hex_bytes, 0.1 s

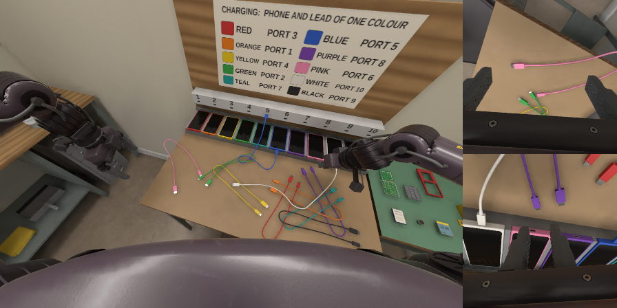R 373 527 315, -1 92 39, -100 1 -3, 23. L -359 460 289, 25 97 3, -13 0 99, 110. Base. Head 0 55. Camera 638, 0 82 57, 100 0 0

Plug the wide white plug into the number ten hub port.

7DA94A8407818016C4CA27FE804802800800800000800800800800800
